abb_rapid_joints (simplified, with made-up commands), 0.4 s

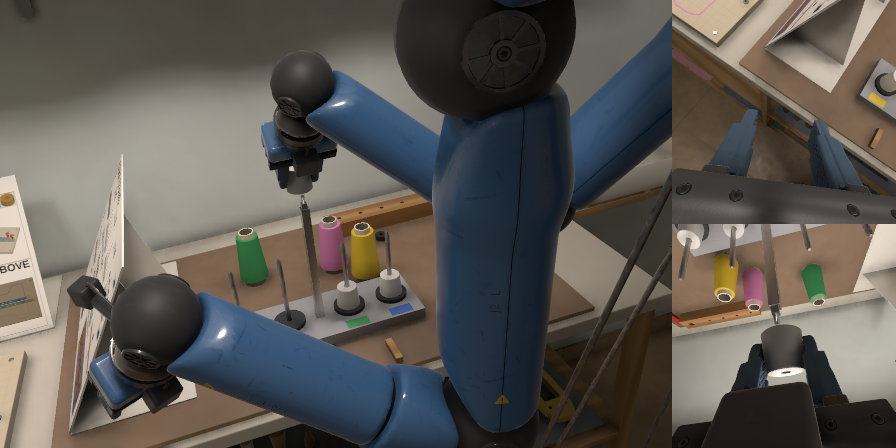R joints -52 35 93 -37 -108 -130, 526 147 313, 59 -18 -79, 28 96 0, 38. L joints 58 -8 133 27 -96 143, 356 472 211, 61 12 -79, 19 -98 0, 52. Torso joints 733. Base. Camera -207 502 694, 75 -42 -51, -54 -84 -10
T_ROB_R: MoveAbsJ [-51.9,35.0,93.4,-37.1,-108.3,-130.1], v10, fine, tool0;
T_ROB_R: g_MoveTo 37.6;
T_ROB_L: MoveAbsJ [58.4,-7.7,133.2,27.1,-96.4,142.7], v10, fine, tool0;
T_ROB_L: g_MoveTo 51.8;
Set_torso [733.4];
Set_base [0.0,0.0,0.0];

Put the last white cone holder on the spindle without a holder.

T_ROB_R: MoveAbsJ [-52.5,35.9,78.4,-34.6,-96.2,-121.7], v200, fine, tool0;
T_ROB_R: g_MoveTo 0.4;
T_ROB_L: MoveAbsJ [58.4,-7.7,133.1,27.2,-96.4,142.7], v10, fine, tool0;
Set_base [-0.1,0.2,0.0];
